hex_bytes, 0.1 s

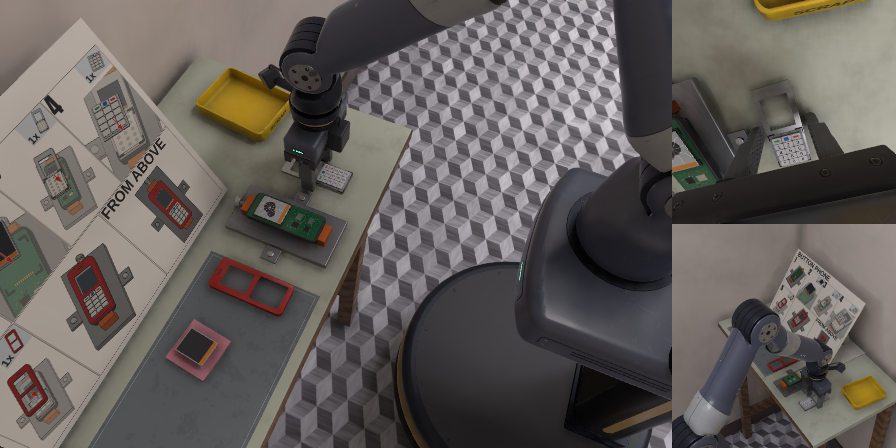R -11 685 502, 1 100 0, 40 0 92, 52. Base. Camera 698, 2 86 51, 100 -3 0

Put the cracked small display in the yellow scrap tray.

7FF7FF7B380080080085D800800800
